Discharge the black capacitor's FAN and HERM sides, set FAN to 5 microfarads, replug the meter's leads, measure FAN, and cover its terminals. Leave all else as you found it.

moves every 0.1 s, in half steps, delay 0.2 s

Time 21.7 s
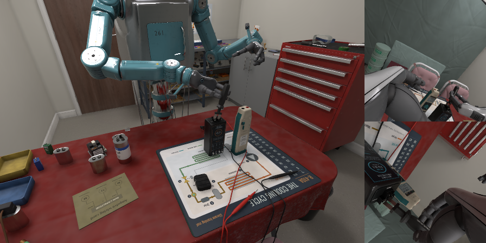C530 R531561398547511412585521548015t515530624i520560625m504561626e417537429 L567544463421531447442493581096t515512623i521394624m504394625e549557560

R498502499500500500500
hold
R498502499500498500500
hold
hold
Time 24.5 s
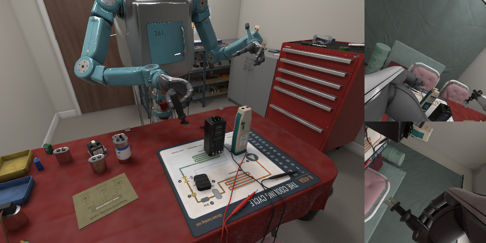C530 R490556369491522403595473485015t516530624i521560625m504561625e403549443 L567544463421531447442493581096t515512623i521394624m504394625e549558560

R428516468506532479500e490510518
R428516470506532479500
R428518474504532478500
R426518476504530478500
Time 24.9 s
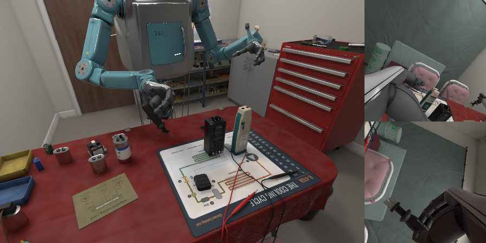C530 R476559363476528407586461466015t515530624i521560625m504561625e401550446 L567544463421531447442493581096t515512623i521394624m504394625e550558560

R425518477504530478500
R427518480504532478500
R429518485505532476500
R429518485504530478500e497504510
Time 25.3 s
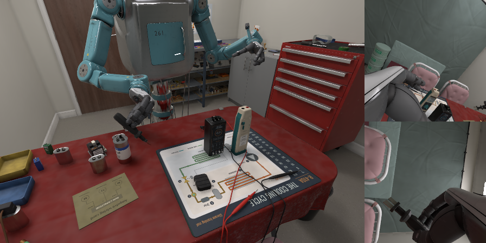C530 R457564358459538417565448444015t515530624i521560625m504561625e400553452 L567544463421531447442493581096t515512623i521394624m504394625e550558560

R429520487503530478500e498504508
R428520489503532478500e502506509
R431520494503532478500
R433518494503530478500
